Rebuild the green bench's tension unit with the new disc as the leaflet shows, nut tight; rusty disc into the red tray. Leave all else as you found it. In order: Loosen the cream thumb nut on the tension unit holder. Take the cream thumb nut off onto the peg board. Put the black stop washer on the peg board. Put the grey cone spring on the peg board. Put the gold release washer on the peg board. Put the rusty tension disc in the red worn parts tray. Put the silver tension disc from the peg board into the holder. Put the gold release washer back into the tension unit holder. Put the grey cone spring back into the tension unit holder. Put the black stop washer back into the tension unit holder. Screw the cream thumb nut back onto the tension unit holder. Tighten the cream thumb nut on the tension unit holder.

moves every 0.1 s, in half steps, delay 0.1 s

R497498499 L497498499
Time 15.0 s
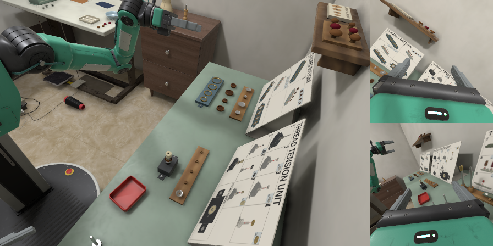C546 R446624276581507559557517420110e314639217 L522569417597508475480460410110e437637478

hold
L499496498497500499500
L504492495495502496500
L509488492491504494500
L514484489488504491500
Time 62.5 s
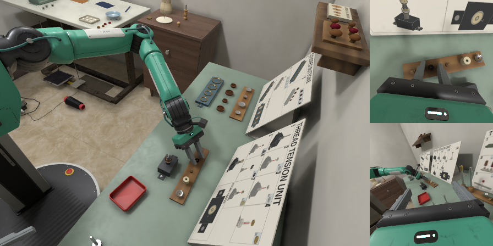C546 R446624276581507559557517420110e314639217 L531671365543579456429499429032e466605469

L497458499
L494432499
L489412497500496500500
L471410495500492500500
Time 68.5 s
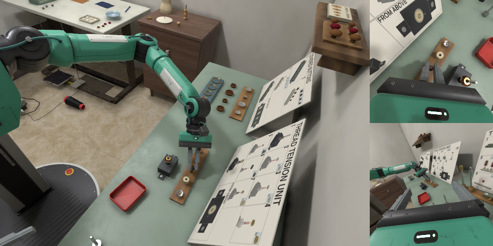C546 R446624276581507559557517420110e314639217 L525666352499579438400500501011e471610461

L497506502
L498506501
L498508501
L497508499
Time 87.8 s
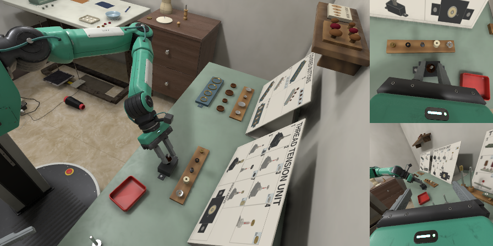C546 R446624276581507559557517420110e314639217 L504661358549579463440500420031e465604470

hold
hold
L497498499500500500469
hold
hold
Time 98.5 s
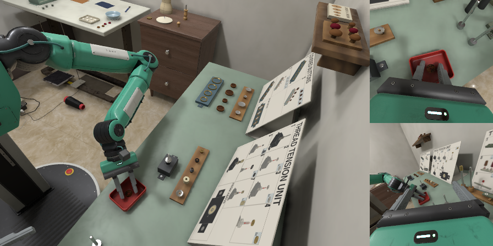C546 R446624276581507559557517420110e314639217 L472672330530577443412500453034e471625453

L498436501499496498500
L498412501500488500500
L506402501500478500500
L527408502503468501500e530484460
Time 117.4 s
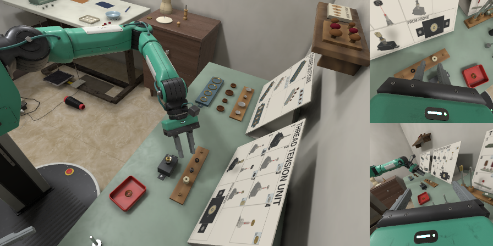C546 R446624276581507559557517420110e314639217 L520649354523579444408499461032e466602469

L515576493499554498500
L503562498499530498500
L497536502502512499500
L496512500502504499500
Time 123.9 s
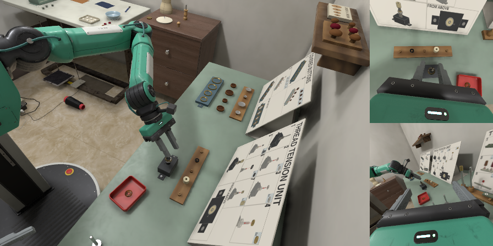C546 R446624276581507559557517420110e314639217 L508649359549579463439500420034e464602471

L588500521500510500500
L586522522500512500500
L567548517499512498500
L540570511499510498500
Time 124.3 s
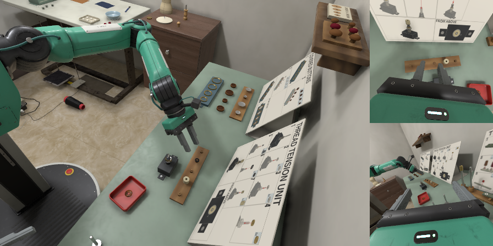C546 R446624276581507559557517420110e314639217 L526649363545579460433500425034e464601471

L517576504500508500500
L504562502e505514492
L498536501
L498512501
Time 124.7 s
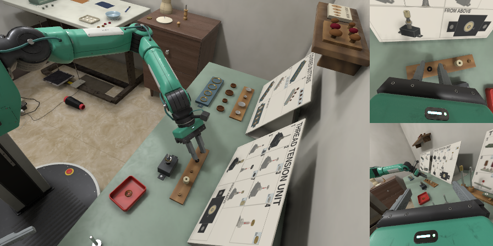C546 R446624276581507559557517420110e314639217 L531664364543579457429500430034e465604470

hold
hold
L497510499
L497520499
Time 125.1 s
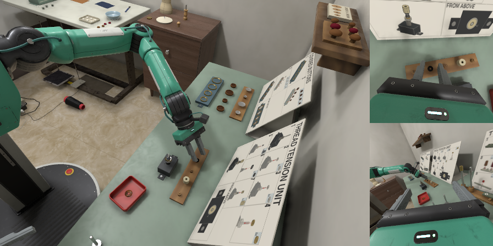C546 R446624276581507559557517420110e314639217 L531666365543579457429500429034e465605469

L498524501
L498518501
L497510499
hold
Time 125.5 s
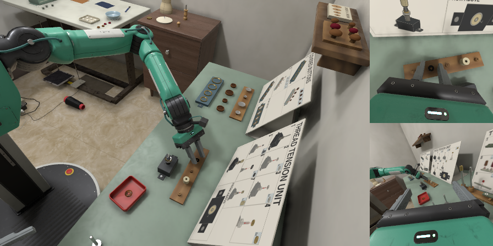C546 R446624276581507559557517420110e314639217 L531670365543579457429500429034e465606469

hold
hold
L498498501499500498466
hold
L498498501500500500500
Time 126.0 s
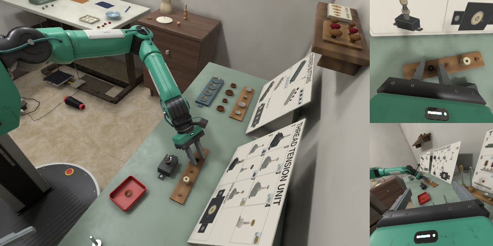C546 R446624276581507559557517420110e314639217 L531671365543579457429500429032e465606469

L497496499
hold
hold
hold
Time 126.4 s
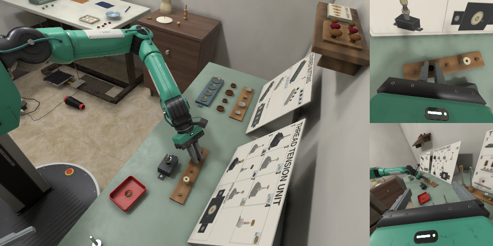C546 R446624276581507559557517420110e314639217 L531671365543579457429500429015e465606469

hold
L497470499
L496438500
L487408498500496500500
L474398495500492500500
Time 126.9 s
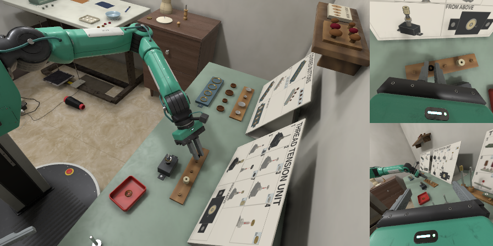C546 R446624276581507559557517420110e314639217 L531663365543579457429500429015e465604470

L445414487500488500500
L417442481500486500500
L400472475500486500500
L398496476500488500500
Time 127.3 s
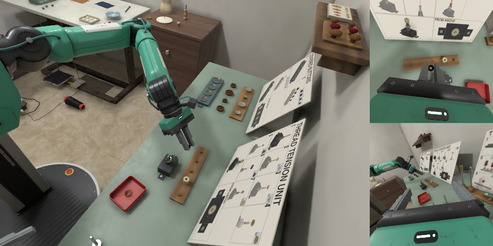C546 R446624276581507559557517420110e314639217 L518647361547579461436500423015e464600472

L423522482500492500500
L455534488500496500500
L480526494
L492508498
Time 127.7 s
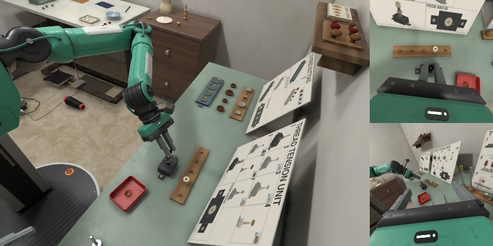C546 R446624276581507559557517420110e314639217 L505651358549579463440500420015e464602471

hold
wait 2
L498500501
L498502501
L498504501
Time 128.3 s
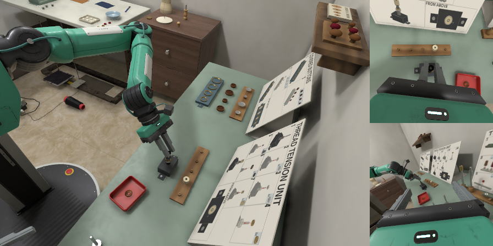C546 R446624276581507559557517420110e314639217 L504652358549579463440500420015e464603470

L497504499
L497504499
L497506499
L498508501
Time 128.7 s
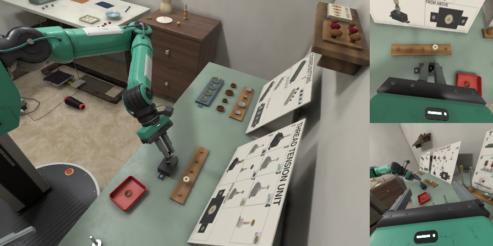C546 R446624276581507559557517420110e314639217 L504653358549579463440500420015e464603470

L498508501
L498508501
L497508499
L497508499
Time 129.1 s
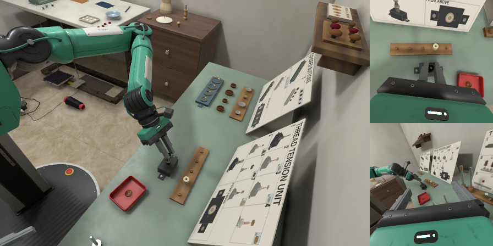C546 R446624276581507559557517420110e314639217 L504656358549579463440500420015e464604470

L498506501
L498502501
hold
hold
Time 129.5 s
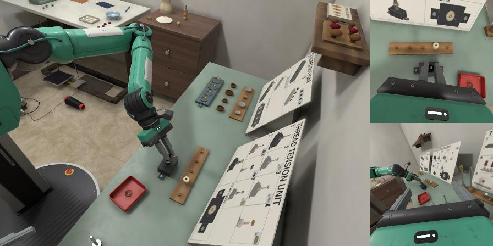C546 R446624276581507559557517420110e314639217 L504657358549579463440500420015e464604470

L497500499500500500519
hold
L500498500
hold
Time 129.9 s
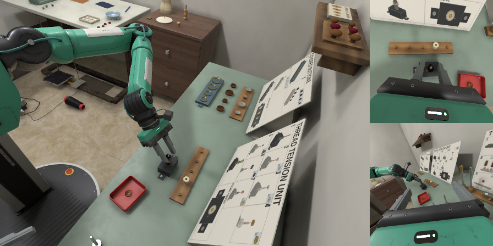C546 R446624276581507559557517420110e314639217 L504657358549579463440500420034e464605470

L500484500
L499464498
L510454486504488507500e524512471
L533458466511468517500e555550418
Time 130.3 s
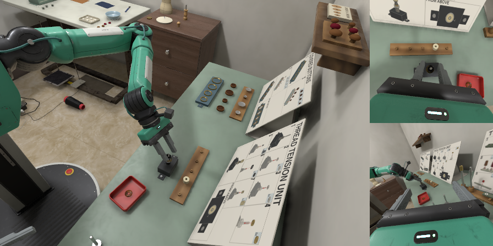C546 R446624276581507559557517420110e314639217 L505654358549579463440500420034e464604470

L548474452515450528500e574570374
L548492452517436539500e573564353
L537508458513428544500
L528522466508424547500
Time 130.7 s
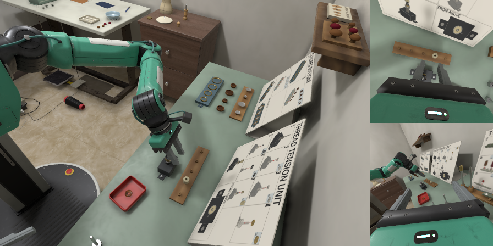C546 R446624276581507559557517420110e314639217 L513649350541590485469499405034e477615449

L520540476501426547500
L516554483495426545500
L508560490494440536500
L504556495495464522500
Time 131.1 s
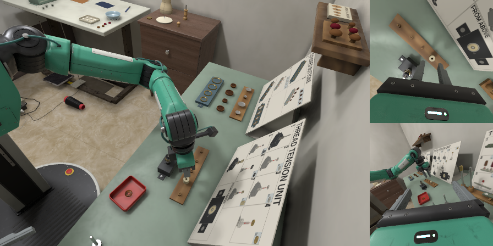C546 R446624276581507559557517420110e314639217 L518657344511599502523499403034e482623429

L499538498496484509500
L498518501
hold
hold
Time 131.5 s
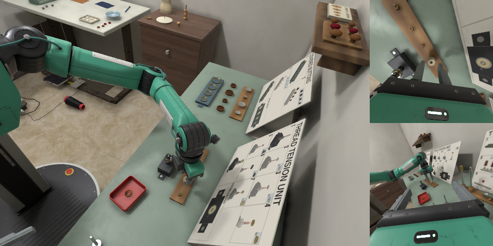C546 R446624276581507559557517420110e314639217 L519666343499600500540500408034e481627427

hold
L498510501
L498522501
L498526501
L498520501
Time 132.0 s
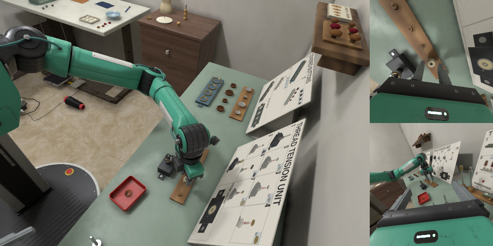C546 R446624276581507559557517420110e314639217 L519668343500600500540500408034e481628427

L498510501
hold
L500498500
hold
L498498501500500500466
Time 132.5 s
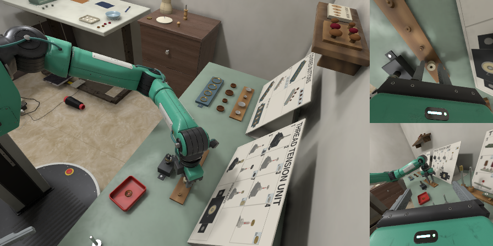C546 R446624276581507559557517420110e314639217 L519671343500600500540500408034e480628427

hold
hold
hold
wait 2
L498472501
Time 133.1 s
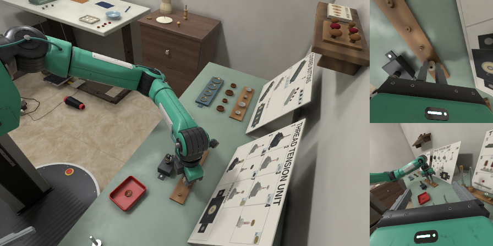C546 R446624276581507559557517420110e314639217 L519671343500600500540500408020e480628427

L497442502499494498500
L492416505499466498500e515462502
L482408513500436500500e518442514
L472418527501418502500e512440530
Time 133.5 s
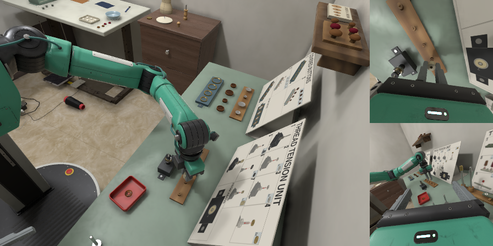C546 R446624276581507559557517420110e314639217 L518661344501600500549499413020e482624428

L459440540499408503500e501450547
L444468554499404503500e487470562
L436492561501410502500e478484568
L448514549501440502500
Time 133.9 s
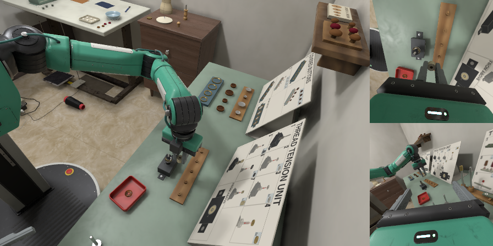C546 R446624276581507559557517420110e314639217 L511648351500600500591499460020e482614438

L463526532501468502500
L480520517501486502500
hold
hold
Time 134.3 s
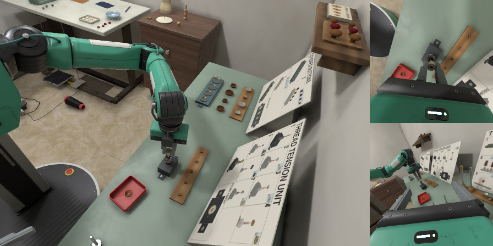C546 R446624276581507559557517420110e314639217 L503652359500600500599500489020e478613447

hold
L498500501
hold
L498502501
L498504501
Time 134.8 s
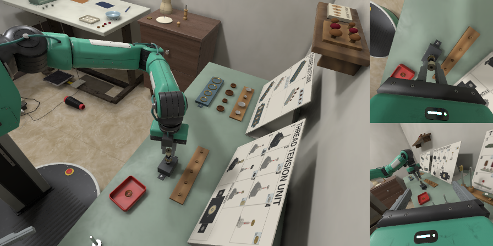C546 R446624276581507559557517420110e314639217 L503652359500600500599500489020e478613447

L497506499
L497506499
L498506501
L498506501
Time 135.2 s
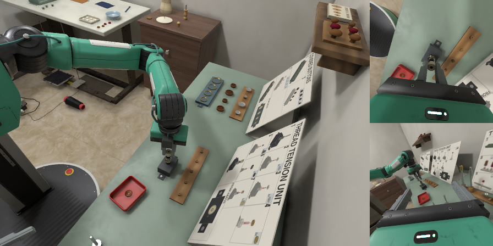C546 R446624276581507559557517420110e314639217 L503654359500600500599500489020e478614447

L498506501
L497506499
hold
hold
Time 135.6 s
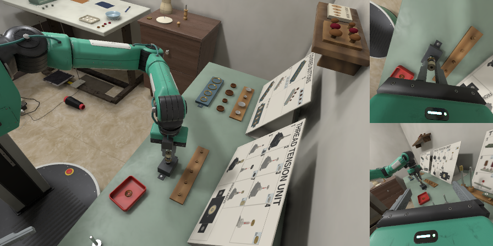C546 R446624276581507559557517420110e314639217 L503656359500600501599501489020e478614448

L498500501499500498500
hold
L498500501499524498500
L498500501499568498500
L498500501499600498500
L498500501500610500500
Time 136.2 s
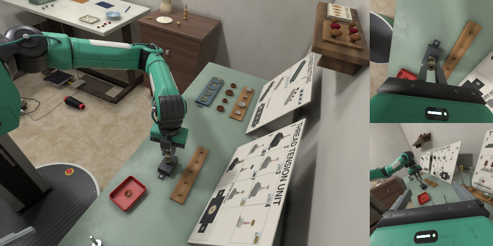C546 R446624276581507559557517420110e314639217 L503656359500600500595500468019e478614448

L498500501500612500500
L498500501499612498500
L498500501499612498500
L498500501500612500500
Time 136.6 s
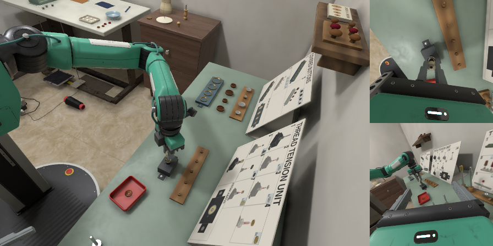C546 R446624276581507559557517420110e314639217 L503656359500600500543500410019e478613448

L498500501500612500500
L497500499499612498500
L497500499500612500500
L497500499500612500500e503490501
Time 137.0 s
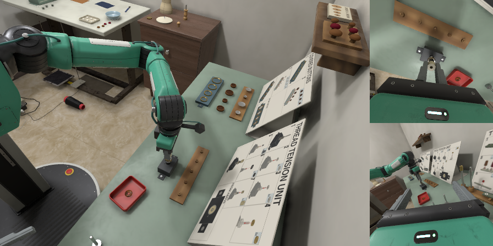C546 R446624276581507559557517420110e314639217 L503656359500600500465500407019e478611448

L497500499500612500500
L498500501500612500500
L498500501500610500500
L497500499500610500500
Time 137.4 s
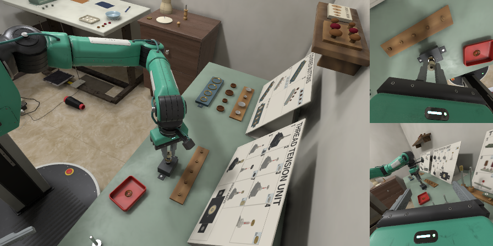C546 R446624276581507559557517420110e314639217 L503656359500600500408500461019e478610449

L497500499500612500500
L497500499500612500500
L497500499500612500500
L497500499500612500500
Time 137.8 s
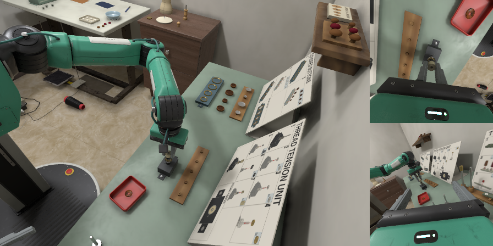C546 R446624276581507559557517420110e314639217 L503656359500600500408500540019e479609449

L497500499500610500500
L497500499500610500500
L497500499500612500500e503490498
L497500499500612500500
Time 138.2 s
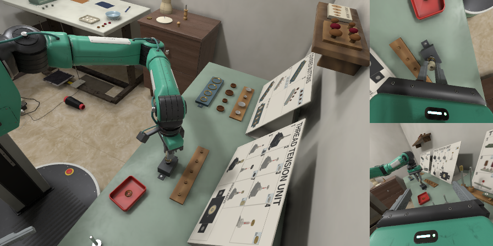C546 R446624276581507559557517420110e314639217 L503656359500600500475500597019e479607449

L497500499500610500500
L497500499500610500500
L497500499500612500500
L497500499500612500500
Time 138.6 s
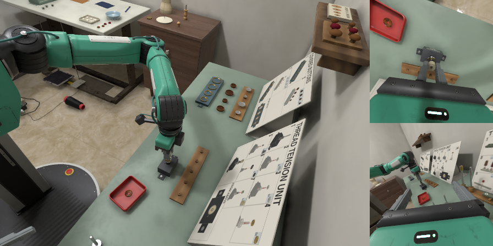C546 R446624276581507559557517420110e314639217 L503656359500600500544500590019e479606449

L497500499500588500500
L497500499500544500500
hold
hold
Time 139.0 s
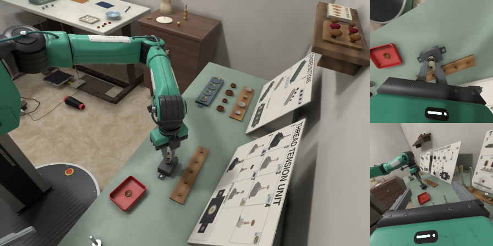C546 R446624276581507559557517420110e314639217 L503656359500600500587500549019e479606449

L498498501500500500500
hold
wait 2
L497498499500450500510
L497500499500402500500
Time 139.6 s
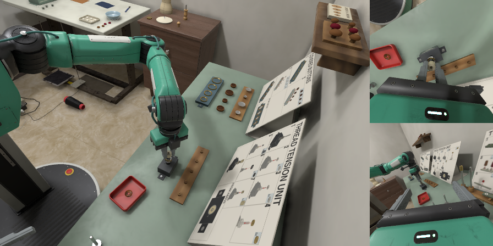C546 R446624276581507559557517420110e314639217 L503656359500600500586500552021e479606449

L497500499500382500500
L498498501500380500500
L498498501500380500500
L498498501500382500500
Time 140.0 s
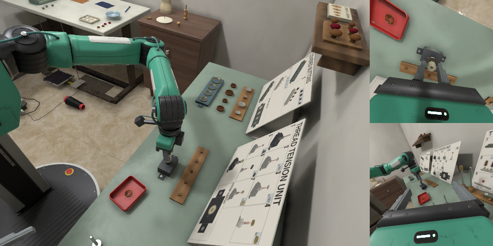C546 R446624276581507559557517420110e314639217 L503656359500600500517500599029e479607449

L499498498500382500500
L499498498500380500500
L498498501500380500500
L498498501500380500500e500502500
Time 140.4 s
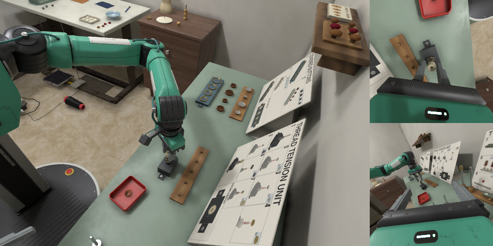C546 R446624276581507559557517420110e314639217 L503656359500600500436499577029e479609448

L497498499500380500500
L497498499500380500500
L497498499500380500500
L498498501500380500500
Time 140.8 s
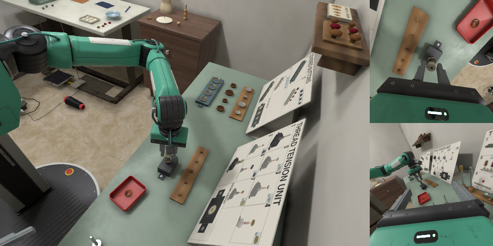C546 R446624276581507559557517420110e314639217 L503656359500600500400500500029e479610448

L498498501500382500500
L498498501500380500500
L498498501500382500500
L498498501502380499500
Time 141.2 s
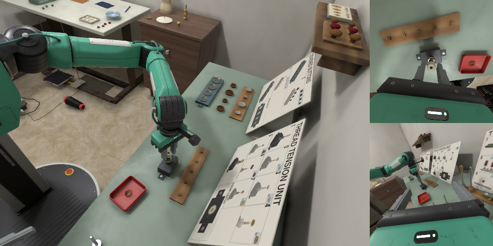C546 R446624276581507559557517420110e314639217 L503656359499600500435499424029e478611448

L497498499502380499500e503502493
L497498499500380500500
L498496501500382500500
L498498501500382500500
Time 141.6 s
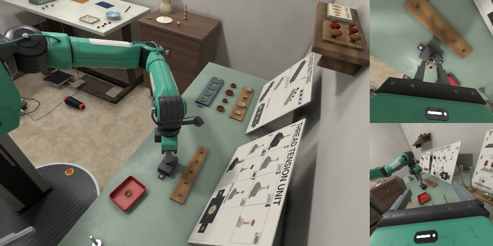C546 R446624276581507559557517420110e314639217 L503656359500600500516500401029e478612448

L498498501500380500500
L498498501500382500500
L497498499500380500500
L497498499500388500500
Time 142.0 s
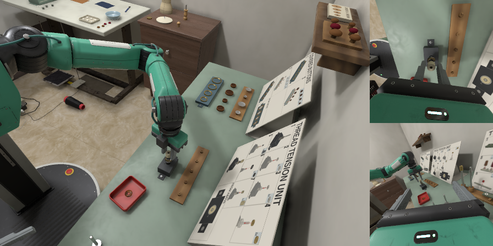C546 R446624276581507559557517420110e314639217 L503656359500600500586500449029e478614448

L498498501500430500500
L498498501500472500500
hold
hold
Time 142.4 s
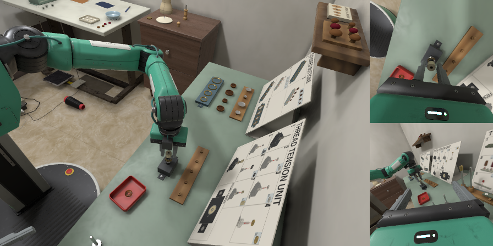C546 R446624276581507559557517420110e314639217 L503656359500600500599500489029e477615448

L497498499500546500470
L497498499500590500500
L500498500500608500500
L500498500500612500500
